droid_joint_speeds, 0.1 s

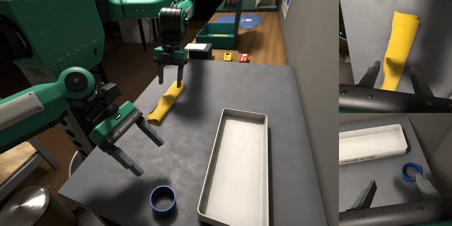R joints 69 64 -74 128 -145 77 66, 598 -301 90, 73 -9 -68, -3 -99 10, 82. L joints 84 30 -83 109 91 -84 -10, 507 30 70, -6 -20 -98, 100 1 -6, 62. Torso joints 572. Camera 767 -495 417, -36 67 -65, 92 39 -10

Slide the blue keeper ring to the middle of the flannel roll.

[-0.10, 0.04, -0.03, -0.12, -0.40, -0.01, 0.66, 0.26, 0.00, 0.00, 0.00, 0.00, 0.00, 0.00, 0.00, 0.44, -0.003]
